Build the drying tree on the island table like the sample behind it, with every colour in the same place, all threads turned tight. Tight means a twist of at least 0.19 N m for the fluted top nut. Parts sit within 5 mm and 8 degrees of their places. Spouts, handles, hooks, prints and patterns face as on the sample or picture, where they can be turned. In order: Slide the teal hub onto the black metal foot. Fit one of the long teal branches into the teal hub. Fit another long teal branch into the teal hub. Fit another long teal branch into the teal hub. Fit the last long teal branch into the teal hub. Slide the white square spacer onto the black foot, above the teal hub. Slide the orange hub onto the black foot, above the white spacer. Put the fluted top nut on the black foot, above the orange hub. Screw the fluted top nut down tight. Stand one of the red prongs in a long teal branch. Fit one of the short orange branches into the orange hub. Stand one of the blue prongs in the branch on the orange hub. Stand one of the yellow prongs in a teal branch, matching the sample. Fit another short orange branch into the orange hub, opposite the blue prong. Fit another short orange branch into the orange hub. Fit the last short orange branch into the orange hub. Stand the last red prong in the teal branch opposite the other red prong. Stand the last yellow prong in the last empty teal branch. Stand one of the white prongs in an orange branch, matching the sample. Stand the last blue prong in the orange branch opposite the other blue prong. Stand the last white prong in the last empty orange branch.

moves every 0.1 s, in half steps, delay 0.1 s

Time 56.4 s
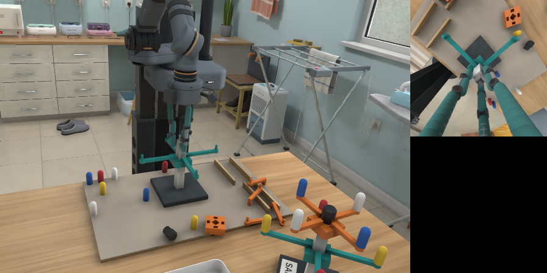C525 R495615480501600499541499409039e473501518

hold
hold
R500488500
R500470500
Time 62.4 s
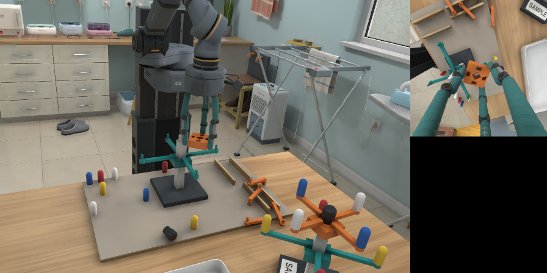C525 R505598463501600498572498430064e479501512

R447460578504520502500
R456480564503514500500
R467502547501508501500
R484524524
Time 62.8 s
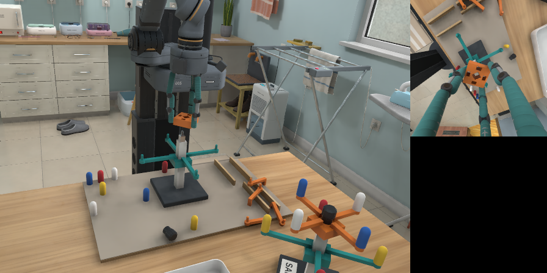C525 R495593476501600499564498423064e471494523

R496536507
R500526500
hold
hold
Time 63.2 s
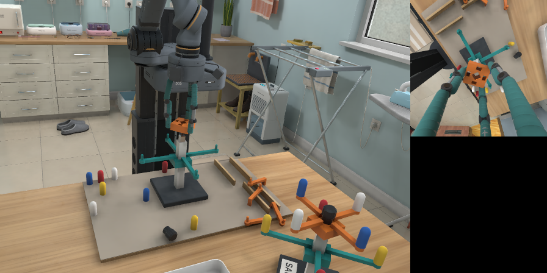C525 R494598478500600499564500423064e471495523

hold
hold
R500512500501500499500
R500524500503498497500
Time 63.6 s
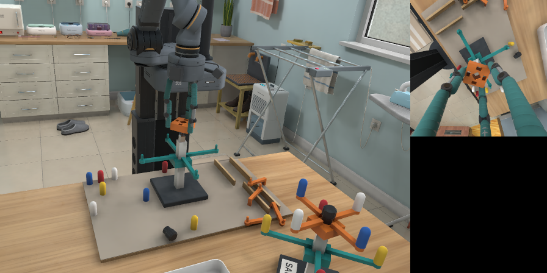C525 R494599478500600500564500423064e471495523

R499526501
R499522501500500497500
R500520500
R500520500
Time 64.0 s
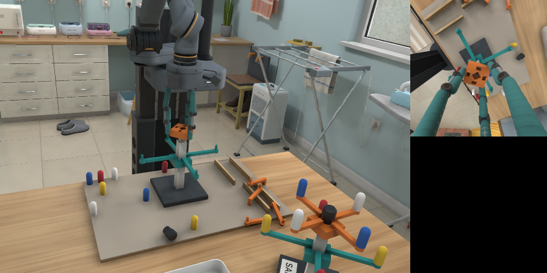C525 R494604478502600500564499423064e471496521

R500522500
R500522500
hold
R500504500
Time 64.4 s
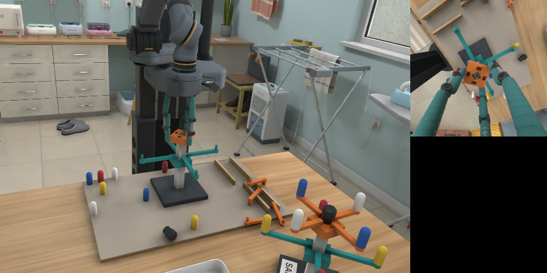C525 R494608478502600501564499423064e472498519

hold
hold
R500502500500498500512
hold
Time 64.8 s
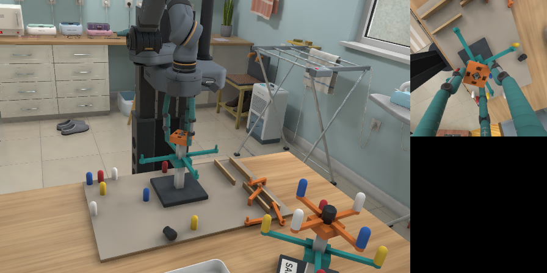C525 R494608478502600500564499423064e472498519

R500502500500500500500
hold
hold
hold
R500488500
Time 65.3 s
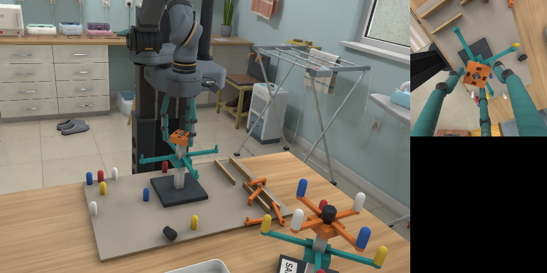C525 R494609478502600500564499423076e472498519

R500470500
R502454496
R500444486
R500454462501500501494
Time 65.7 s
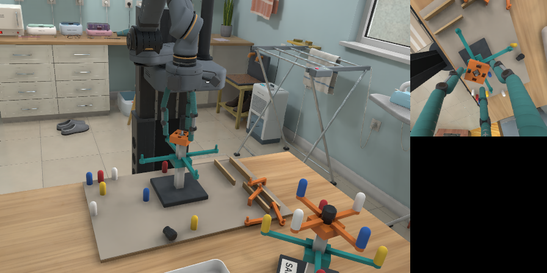C525 R494603478502600500564499423076e471496521

R499480429
R500508407500500500489
R500526398e516552424
R499536400499500501495e518560423
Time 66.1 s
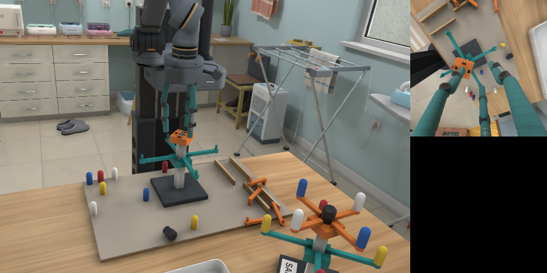C525 R494597464502600500564499423064e473499513

R496542402
R500552407497498500493
R501564411
R501572422496500501494
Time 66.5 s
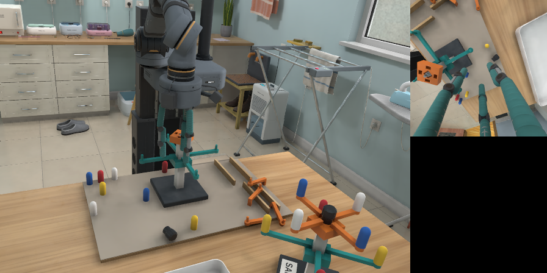C525 R494608441502600501565500424054e478517492

R498578436496500501500
R499580449497500500495
R498582460
R501584472496498501496
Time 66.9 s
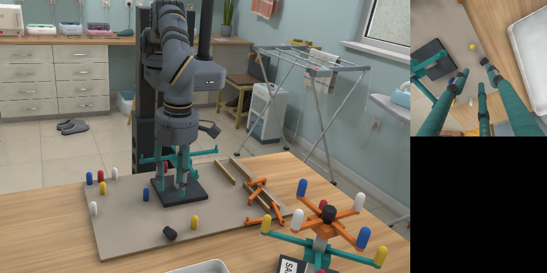C525 R494624428501600501565500424046e481534481

R501586480
R502578487497500500500
R499562493
R500538497
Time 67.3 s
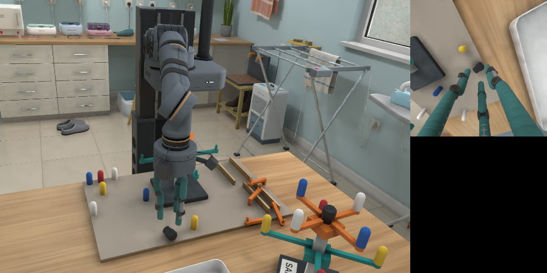C525 R494642424501600500565500424042e483546477

R500516500
hold
hold
hold
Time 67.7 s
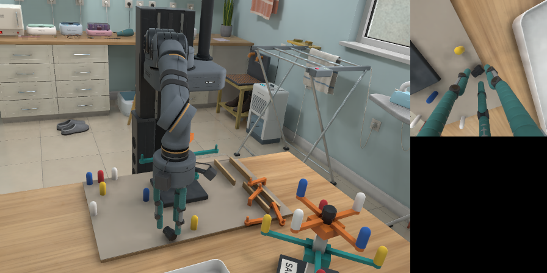C525 R494645424501600500565499424042e483547477

R500516500497500500500e494516503
R500532500497502500497e497522500
R499538499e502526496
R501534499e502526496
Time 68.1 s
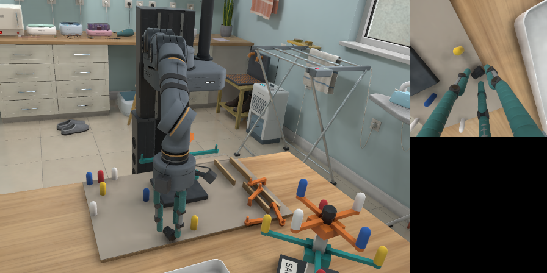C525 R493649424501600499564498424039e482551477

R501522499
hold
hold
R500498500499500499482
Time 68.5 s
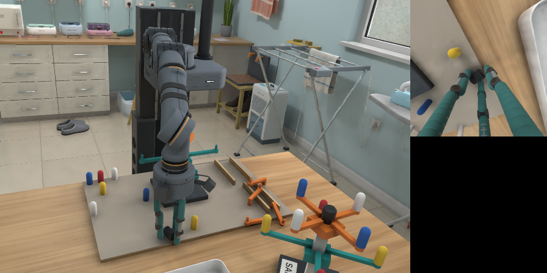C525 R494653424501600498565498424039e482553477

hold
R500500500
hold
hold
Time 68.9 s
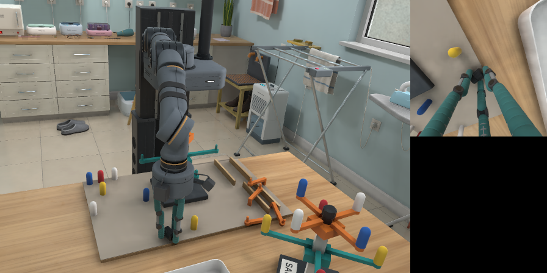C525 R494653424501600498564497424029e482552477

hold
R500500500500500500491
hold
R500498500
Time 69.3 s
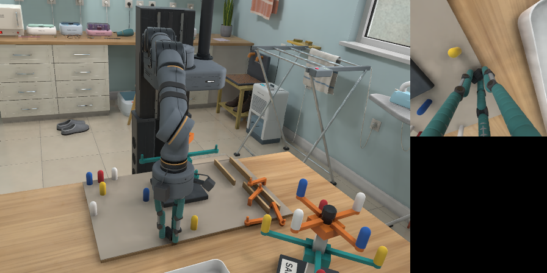C525 R494653424501600498564497424027e482552477

R501480501500496497500
R501460501503494492500
R498444504505488482500
R498438510505482473500
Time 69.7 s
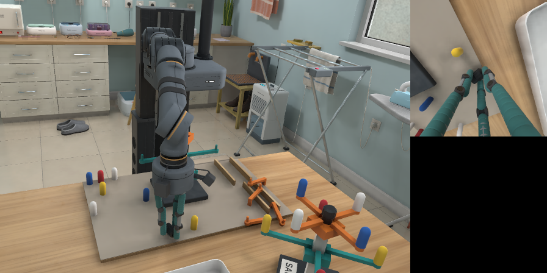C525 R494649424504600498566496425027e481549477

R497438517505478468500
R494440522504478466500
R491444525502478468500
R492446529502478468500
